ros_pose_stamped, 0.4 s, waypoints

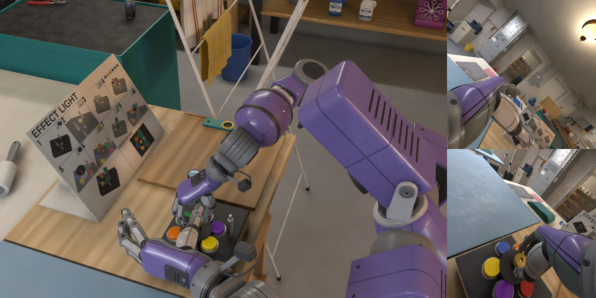R 527 26 133, -1 0 -100, 89 46 -1, 22, tips 14 28 124, 24 65 125, 6 65 124, -10 41 59. L 482 252 405, 47 -88 -8, -88 -47 -4, 96, tips 15 12 123, 21 -106 124, 4 -106 125, -13 -107 122. Base. Camera 210 722 986, 26 -72 -64, -94 -33 -1
right_pose: {position: {x: 0.5268, y: 0.0259, z: 0.1333}, orientation: {x: -0.521, y: -0.853, z: 0.002, w: 0.006}}
right_gripper: {position: 0.0222}
right_thumb: {thumb_x: 0.0139, thumb_y: 0.0279, thumb_z: 0.1237}
right_index: {index_x: 0.0239, index_y: 0.0653, index_z: 0.1245}
right_middle: {middle_x: 0.0057, middle_y: 0.0648, middle_z: 0.1243}
right_ring: {ring_x: -0.0098, ring_y: 0.0406, ring_z: 0.0587}
left_pose: {position: {x: 0.4816, y: 0.2521, z: 0.4046}, orientation: {x: 0.624, y: -0.389, z: 0.588, w: 0.338}}
left_gripper: {position: 0.0960}
left_thumb: {thumb_x: 0.0150, thumb_y: 0.0120, thumb_z: 0.1231}
left_index: {index_x: 0.0211, index_y: -0.1056, index_z: 0.1242}
left_middle: {middle_x: 0.0040, middle_y: -0.1062, middle_z: 0.1253}
left_ring: {ring_x: -0.0126, ring_y: -0.1069, ring_z: 0.1215}
base: {forward: 0.0000, left: 0.0000, turn_left: 0.000}

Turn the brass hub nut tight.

right_pose: {position: {x: 0.5278, y: 0.0264, z: 0.1333}, orientation: {x: -0.841, y: -0.540, z: 0.005, w: 0.004}}
right_gripper: {position: 0.0073}
right_thumb: {thumb_x: 0.0177, thumb_y: 0.0437, thumb_z: 0.1198}
right_index: {index_x: 0.0225, index_y: 0.0592, index_z: 0.1225}
right_middle: {middle_x: 0.0057, middle_y: 0.0580, middle_z: 0.1220}
right_ring: {ring_x: -0.0098, ring_y: 0.0416, ring_z: 0.0566}
left_pose: {position: {x: 0.4817, y: 0.2526, z: 0.4042}, orientation: {x: 0.624, y: -0.389, z: 0.588, w: 0.338}}
